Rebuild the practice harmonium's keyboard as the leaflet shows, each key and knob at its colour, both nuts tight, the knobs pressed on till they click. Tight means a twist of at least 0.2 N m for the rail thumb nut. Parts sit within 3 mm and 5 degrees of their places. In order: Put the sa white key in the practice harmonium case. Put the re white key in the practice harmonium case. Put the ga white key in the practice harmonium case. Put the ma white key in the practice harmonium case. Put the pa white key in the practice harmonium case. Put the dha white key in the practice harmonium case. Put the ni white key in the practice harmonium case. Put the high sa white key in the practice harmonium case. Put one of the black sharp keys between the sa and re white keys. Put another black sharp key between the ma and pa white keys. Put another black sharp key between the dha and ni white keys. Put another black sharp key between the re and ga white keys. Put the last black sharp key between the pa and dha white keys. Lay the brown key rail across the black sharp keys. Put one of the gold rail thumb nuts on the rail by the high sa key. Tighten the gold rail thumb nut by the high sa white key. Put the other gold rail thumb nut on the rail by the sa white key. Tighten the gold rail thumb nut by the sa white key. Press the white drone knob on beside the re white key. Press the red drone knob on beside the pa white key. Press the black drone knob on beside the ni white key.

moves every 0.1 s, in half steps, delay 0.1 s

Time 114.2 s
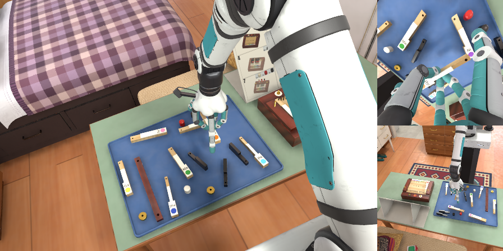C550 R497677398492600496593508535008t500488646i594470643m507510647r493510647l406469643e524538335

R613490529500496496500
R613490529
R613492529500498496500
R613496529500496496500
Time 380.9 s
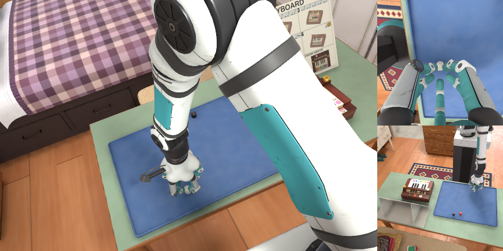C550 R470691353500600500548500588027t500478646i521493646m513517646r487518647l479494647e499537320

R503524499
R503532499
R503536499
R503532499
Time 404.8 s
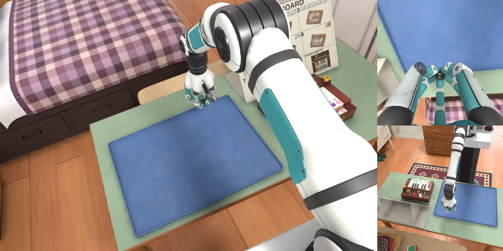C550 R492685434500600500421500561015t500485646i515495646m509513646r491512647l486495646e517567352

R616480517
R616480517
R616484517
R617486520
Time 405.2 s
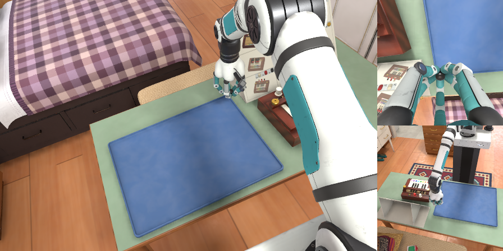C550 R518681438500600500421500561015t500485646i515495646m509513646r491512647l486495646e530564353

R617486520
R617488518500500500500
R616490517
R615492519
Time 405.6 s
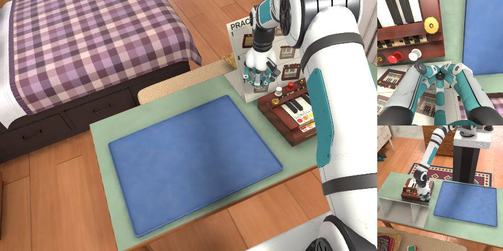C550 R544678443500600500421500561015t500485646i515495646m509513646r491512647l486495646e543565354

R615494519
R614498517
R606498516
R586506512
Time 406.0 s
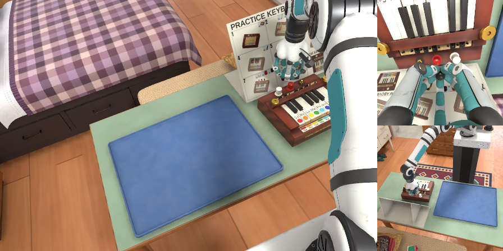C550 R569677447500600500421500561015t500485646i515495646m509513646r491512647l486495646e555572356

R563514510
R535524505
R513528501
R503520499i485505492m491489493r509486491
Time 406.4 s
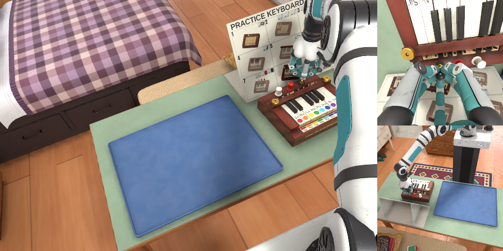C550 R578682448500600500421500561015t500485646i515495646m509513646r491512647l486495646e559579357

hold
hold
hold
R498500499
Rt500512493i482505489m489487489r512484488l517505489
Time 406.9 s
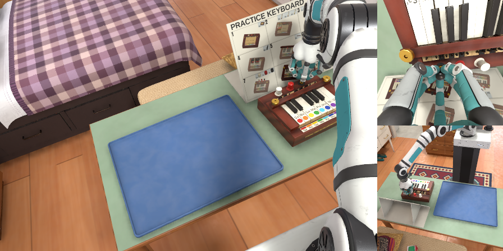C550 R578683449500600500421500561015t500485646i515495647m509513646r491512647l486495646e559579357

R499506497t500517490i475508483m485481484r516479482l524507483
R499512497t500518489i474508482m485480483r516478481l525507482
R499514497
R498512499l524508482
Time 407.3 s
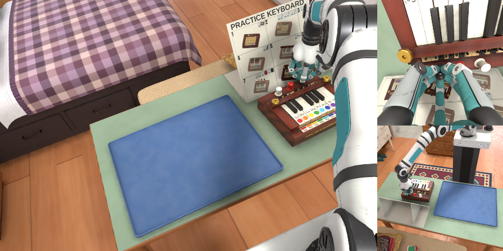C550 R578684449500600500421500561014t500485646i514495646m509512646r491511646l486495646e559580357

R499514497
R501516498
R501514498
R501514498
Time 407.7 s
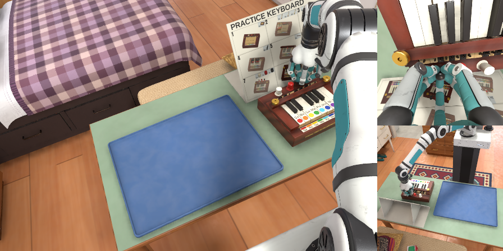C550 R578687449500600500421500561013t500485646i515495646m509512645r491511646l487495645e559582358

R501518498l523509483
R499522497
hold
hold
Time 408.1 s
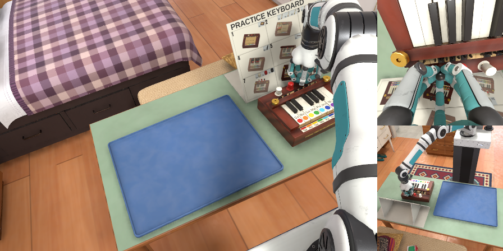C550 R578687449500600501421500561013t500485646i515495646m509512645r491511646l487495645e559583358

hold
R501514498
R501508498
R501502498
R499498497
R501496498
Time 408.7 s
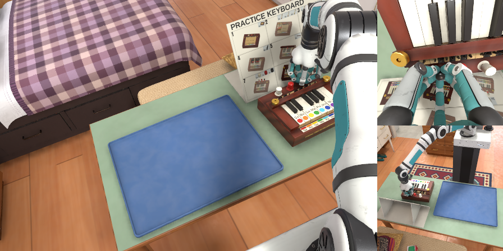C550 R578687449500600500421500561013t500485646i514495646m509512645r491511646l487495645e559583358

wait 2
R501498498t500509495i486505492m492489493r509489492l513505493
R501500498t500500499i499500500m500499500r500499500l501500500
Rt500499500i501500500m500501500r499500500l499500500
R499504497r500500499
R499504497t500500499i500500499m500500499r500500499l500500499
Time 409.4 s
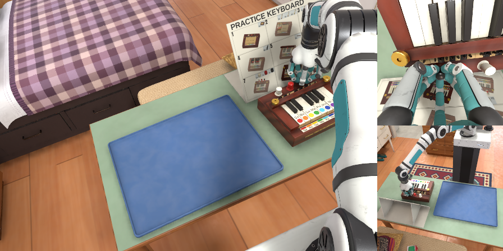C550 R578687449500600500421500561017t500483646i517495647m510514646r490513647l485494646e559582358

R501500498t500499499i500500499m500500499r500501499l499500499
R501486498t500495499i505498499m503504499r497504499l496499499
R501470498t500490500i510497499m506508500r494509500l490497500
R500460496t500488501i512496500m508511500r492511500l488496501
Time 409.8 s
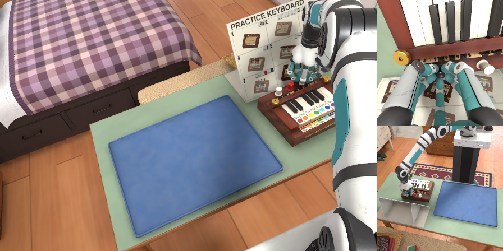C550 R578684449500600500421500561025t500478645i520493646m512516645r488516646l482494645e559580357

R498456493m506508501r494509501l490497501
R498450489m503505501
R497444481
R495436474
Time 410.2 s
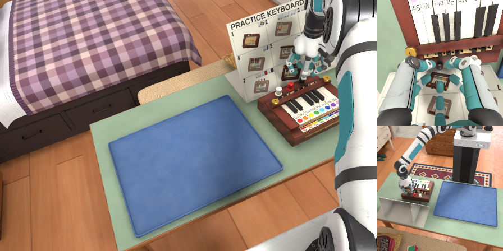C550 R577673446500600500421500561044t500470646i529490646m518524646r482524646l472491646e558570355

R493432469
R493436469
R495444474
R497458480
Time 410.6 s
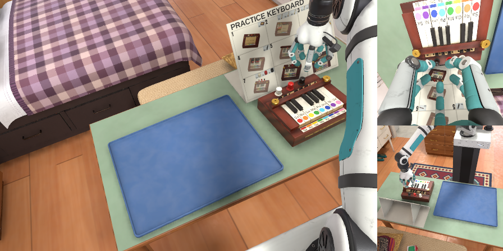C550 R576658441500600501421500561045t500470646i529490646m518525646r482524646l472490646e557556349

R498474484
R499488491
hold
hold
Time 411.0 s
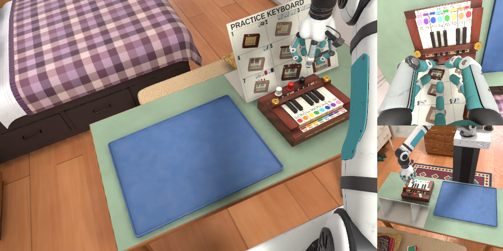C550 R576655439500600500421500561045t500470646i529490647m518525646r482524646l472490646e557553347

hold
hold
hold
R499500497
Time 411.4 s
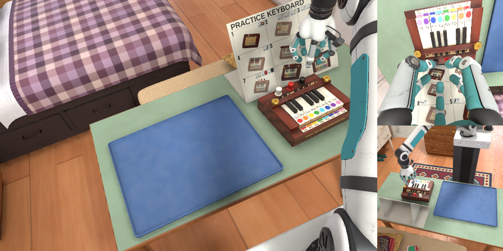C550 R576655439500600500421500561045t500470646i529490646m518525646r482524646l472490646e557553347

hold
hold
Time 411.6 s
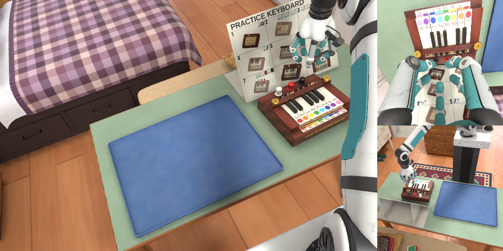C550 R575655439500600500421500561045t500470646i529490646m518525646r482524646l472490646e557553347

hold
hold
hold
hold
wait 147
done
